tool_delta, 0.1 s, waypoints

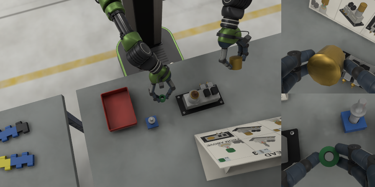R 33 970 328, 9 83 -55, -99 0 -17, 20, tips 0 -19 144, 12 18 146, -12 18 146. L 314 832 421, 38 79 -48, -79 0 -62, 41, tips 0 30 145, 12 -28 145, -12 -28 146. Base. Camera 1044, -6 94 34, 100 6 0

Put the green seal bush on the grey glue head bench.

R470516537498500502486t500514495i500488496m500488496 L501500500500500499485t500467488i500525491m500527491 B500500500
